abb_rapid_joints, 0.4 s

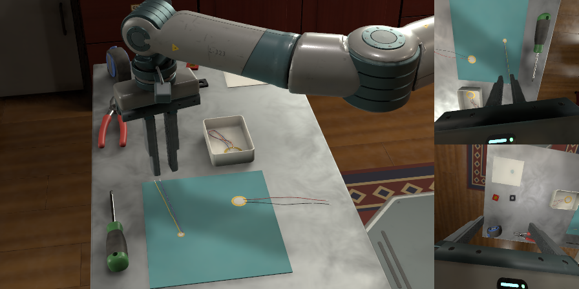R joints 93 15 -71 64 83 -109 49, 733 -103 179, 0 0 -100, 0 100 0, 128. L joints 90 30 -85 60 88 -94 -46, 768 282 69, -1 -1 -100, 97 23 -1, 20. Torso joints 587. Camera 790 1270 813, -9 -81 -58, -99 13 -3
T_ROB_R: MoveAbsJ [92.7,15.2,-71.0,64.4,83.4,-108.7,48.5], vmax, fine, tool0;
T_ROB_R: g_MoveTo 128.0;
T_ROB_L: MoveAbsJ [90.1,29.8,-85.2,60.2,88.0,-94.2,-46.4], vmax, fine, tool0;
T_ROB_L: g_MoveTo 19.6;
Set_torso [586.8];

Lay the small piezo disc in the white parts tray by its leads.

T_ROB_L: MoveAbsJ [90.1,29.7,-85.3,59.3,87.4,-93.9,-47.1], vmax, fine, tool0;
